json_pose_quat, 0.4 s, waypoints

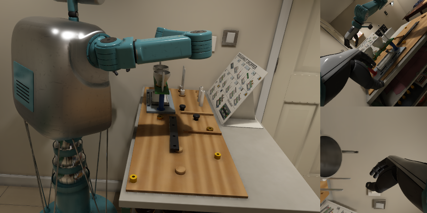R 589 -96 272, 80 -14 -59, 39 86 33, 24, tips 15 27 124, 21 67 126, 4 67 125. L 388 103 142, 20 -37 -91, -44 79 -42, 54, tips 15 -12 125, 21 -81 126, 4 -82 125. Base. Camera -442 -932 532, 68 61 -41, 69 -72 7
{"right": {"position": [0.589, -0.096, 0.272], "rotation": [0.451, 0.260, 0.852, 0.055], "gripper": 0.024, "thumb": [0.015, 0.027, 0.124], "index": [0.021, 0.067, 0.126], "middle": [0.004, 0.067, 0.125]}, "left": {"position": [0.388, 0.103, 0.142], "rotation": [0.053, -0.243, 0.946, -0.209], "gripper": 0.054, "thumb": [0.015, -0.012, 0.125], "index": [0.021, -0.081, 0.126], "middle": [0.004, -0.082, 0.125]}, "base": [0.000, 0.000, 0.000]}

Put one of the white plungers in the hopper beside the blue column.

{"right": {"position": [0.612, -0.113, 0.261], "rotation": [0.573, 0.083, 0.812, 0.071]}, "left": {"thumb": [0.016, -0.012, 0.125]}}
